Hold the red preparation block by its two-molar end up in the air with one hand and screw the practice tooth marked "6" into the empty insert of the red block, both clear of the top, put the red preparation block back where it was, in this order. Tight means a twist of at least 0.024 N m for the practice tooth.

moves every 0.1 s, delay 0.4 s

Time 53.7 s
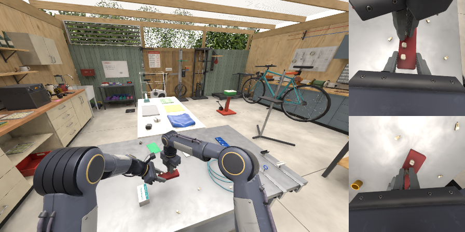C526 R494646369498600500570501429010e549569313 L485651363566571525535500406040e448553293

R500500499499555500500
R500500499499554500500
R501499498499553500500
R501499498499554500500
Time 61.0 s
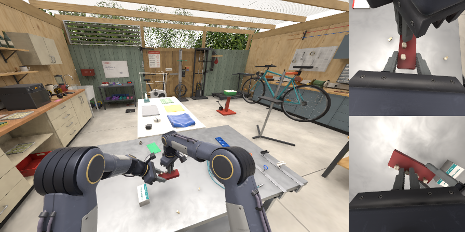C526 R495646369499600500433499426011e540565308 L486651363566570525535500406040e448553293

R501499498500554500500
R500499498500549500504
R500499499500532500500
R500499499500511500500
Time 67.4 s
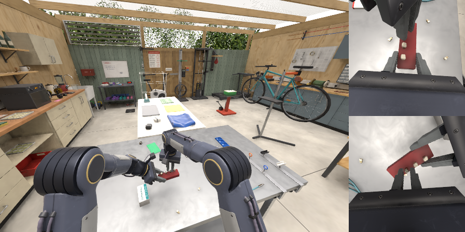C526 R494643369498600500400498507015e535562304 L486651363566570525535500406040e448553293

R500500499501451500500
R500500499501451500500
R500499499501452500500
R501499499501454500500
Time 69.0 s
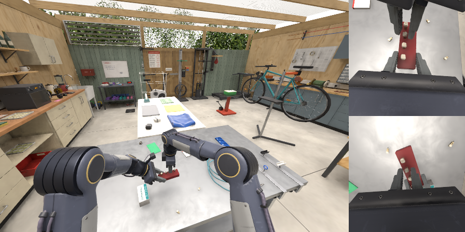C526 R494644369498600500509500400018e545566310 L486651363566570525535500406040e448553293

hold
R500499499500503500497
R500499499499521500500
R501499499499540500500
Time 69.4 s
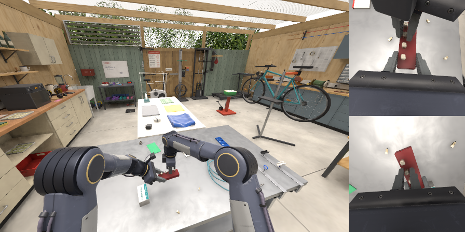C526 R494646369498600500509500400013e545567311 L486651363566570525535500406040e448553293

R500499499499549500500
R500499499499551500500
R500499499499550500500
R501499499499551500500
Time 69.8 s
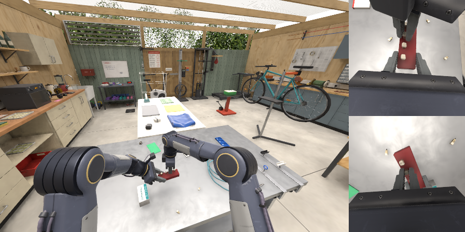C526 R494646369498600499496499400010e544567311 L485651363566571525535500406040e448553293

R500499499499550500500
R500499499499549500500
R500499498498550500500
R501499498498548500500
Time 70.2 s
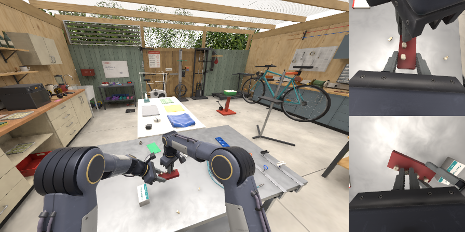C526 R494646369498600500429498429010e540565308 L485651363566571525535500406040e448553293

R500499499500529500500
R500499499500511500500
hold
hold
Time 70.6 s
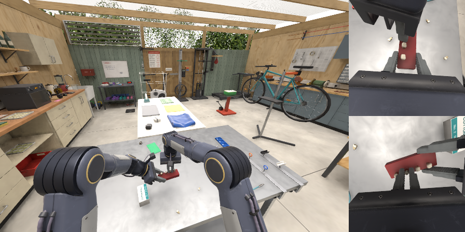C526 R494646369497600499400497498010e535563305 L485651363566570525535500406040e447553293

R500499498500500500506
hold
hold
R500499499
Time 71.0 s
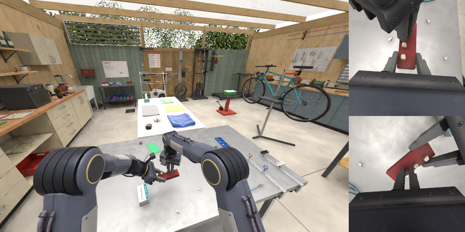C526 R494646369497600499403498524009e533563305 L485651363566570525535500406040e447553293

hold
hold
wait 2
R501498499
R502488499
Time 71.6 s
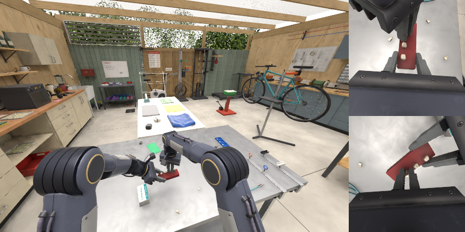C526 R494646369498600499403498524009e533563304 L485651363566570525535500406040e447553293

R503477498501500500500
R511473497504500501500
R522475495507501501515 L498497501
R533481492510501501500 L490498516500504499500
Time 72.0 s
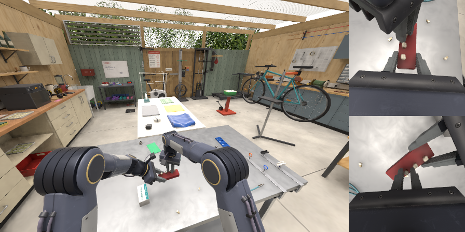C526 R494645369497600499403498524015e533563304 L486651363566570525535500406040e448553293

R538487491513501502500 L481499532500507499500
R540490491514501502500 L477500539501508499500
R541489490514501502500 L476499540501508499500
R541488489514502502500 L476499539501508499500
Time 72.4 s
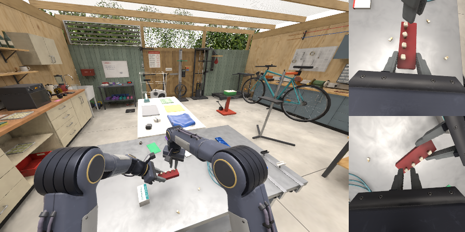C526 R501635368496600507403495524016e538557299 L485650365567570525534500406040e447553294

R538489490512502502500 L476499539501508498500
R523493493507501501500 L476501539501508498500
R508497497 L478505537501508499500
R500499499500500500500 L482516528501506499500
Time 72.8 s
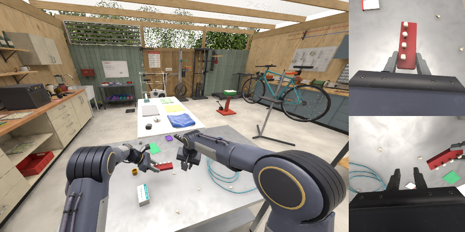C526 R518630364493596528404486523030e553547284 L474651381569570515522500402040e446564307

L488524520501504499500
L493529512501503499500
L496529507501502499500
L498521503501501499500
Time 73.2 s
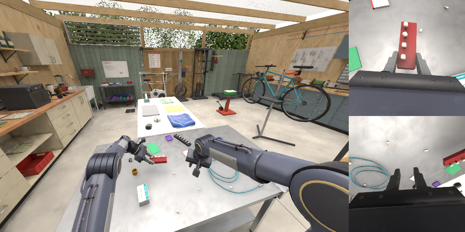C526 R527628362492593536404482523030e561544274 L464654397571570506509499400040e441583321

L500512501
L500506500
L500504499
L500501499
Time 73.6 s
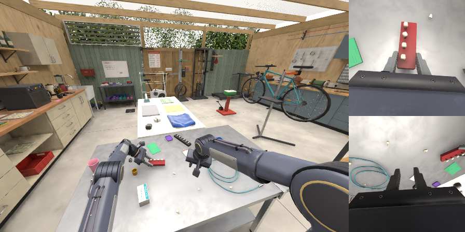C526 R526628362492593536404482523030e561544274 L461667402572570503505500400040e437600327

hold
hold
hold
L501501499500500500518
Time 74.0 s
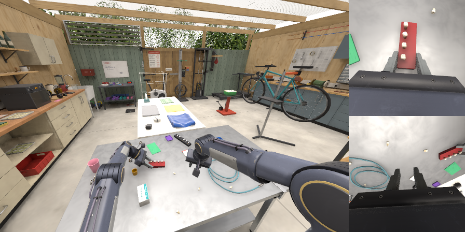C526 R526628362492593536404482523030e561544274 L461671403572570503505500400040e437604329

hold
hold
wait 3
L500497498
L497487498
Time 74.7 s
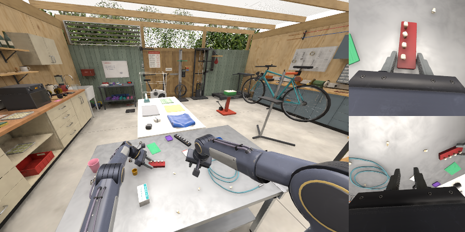C526 R526628362492593536404482523030e561544275 L461671403572570503505500400054e437605329

L493476498
L490469499500500501500
L489468498500500503500e501489497
L485466498500500508500
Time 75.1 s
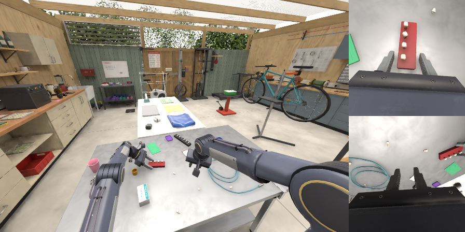C526 R526628362492593536404482523030e561544274 L461670403572570503505500400058e437604329

L481464498500500513500
L478464498499500516500
L480467498499500515500
L487479498500500510500
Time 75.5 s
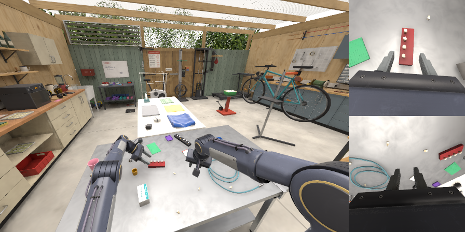C526 R526628362492593536404482523030e561544274 L456657403569572503505500400058e436599327

L496492498
hold
hold
hold
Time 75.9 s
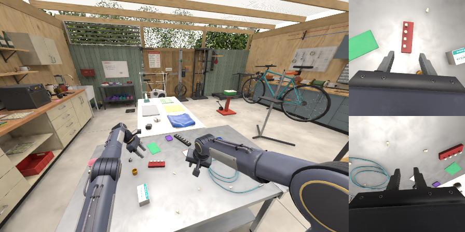C526 R526628362492593536404482523030e561544274 L447643402552585503505500400058e438593325

hold
hold
hold
hold
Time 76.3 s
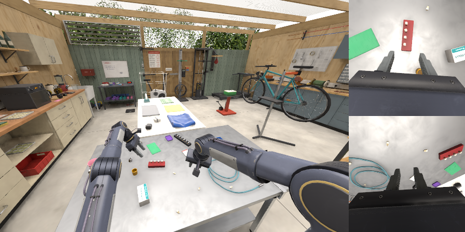C526 R526628362492593536404482523030e561544274 L447642402551586503505500400058e438592325

hold
hold
hold
hold
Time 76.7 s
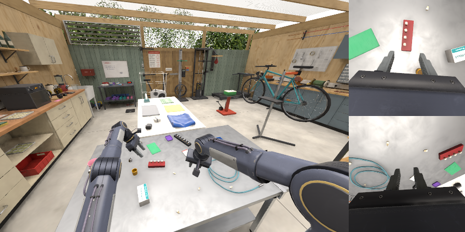C526 R526628362492593536404482523030e561544274 L447642402551586503505500400058e438592325

done
